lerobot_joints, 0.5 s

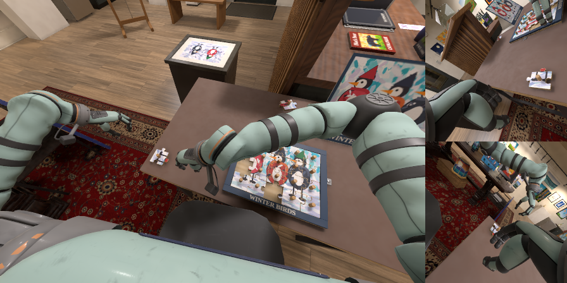R joints 87 25 -82 123 69 -65 64, 276 111 101, -2 5 -100, 18 98 5, 26, tips 13 20 104, 20 59 105, 6 59 105. L joints -10 63 25 120 112 -86 -1, 368 388 112, 0 0 -100, -77 64 0, 27, tips 13 -20 104, 20 -59 105, 5 -59 106. Torso joints 221. Camera 142 -4 529, 48 12 -87, 18 -98 -4
{"right_j1.pos": 87.0, "right_j2.pos": 24.8, "right_j3.pos": -81.9, "right_j4.pos": 123.3, "right_j5.pos": 68.7, "right_j6.pos": -65.2, "right_j7.pos": 63.5, "right_grip.pos": 33, "right_thumb_x.pos": 12.8, "right_thumb_y.pos": 19.9, "right_thumb_z.pos": 104.2, "right_index_x.pos": 20.2, "right_index_y.pos": 58.8, "right_index_z.pos": 105.3, "right_middle_x.pos": 5.6, "right_middle_y.pos": 58.6, "right_middle_z.pos": 105.3, "left_j1.pos": -9.8, "left_j2.pos": 62.9, "left_j3.pos": 25.3, "left_j4.pos": 119.8, "left_j5.pos": 112.0, "left_j6.pos": -86.3, "left_j7.pos": -0.9, "left_grip.pos": 33, "left_thumb_x.pos": 13.1, "left_thumb_y.pos": -19.7, "left_thumb_z.pos": 104.4, "left_index_x.pos": 19.6, "left_index_y.pos": -58.9, "left_index_z.pos": 104.9, "left_middle_x.pos": 5.5, "left_middle_y.pos": -59.1, "left_middle_z.pos": 105.5, "t1.pos": 221.1}

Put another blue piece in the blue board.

{"right_j1.pos": 87.0, "right_j2.pos": 24.7, "right_j3.pos": -81.9, "right_j4.pos": 123.3, "right_j5.pos": 68.7, "right_j6.pos": -65.2, "right_j7.pos": 63.6, "right_grip.pos": 33, "right_thumb_x.pos": 13.0, "right_thumb_y.pos": 19.6, "right_thumb_z.pos": 104.2, "right_index_x.pos": 20.2, "right_index_y.pos": 58.3, "right_index_z.pos": 105.3, "right_middle_x.pos": 5.6, "right_middle_y.pos": 59.1, "right_middle_z.pos": 105.1, "left_j1.pos": -9.7, "left_j2.pos": 62.9, "left_j3.pos": 25.2, "left_j4.pos": 119.7, "left_j5.pos": 112.0, "left_j6.pos": -86.4, "left_j7.pos": -0.9, "left_grip.pos": 34, "left_thumb_x.pos": 13.1, "left_thumb_y.pos": -19.8, "left_thumb_z.pos": 104.4, "left_index_x.pos": 19.6, "left_index_y.pos": -59.0, "left_index_z.pos": 104.9, "left_middle_x.pos": 5.5, "left_middle_y.pos": -59.2, "left_middle_z.pos": 105.5, "t1.pos": 221.1}
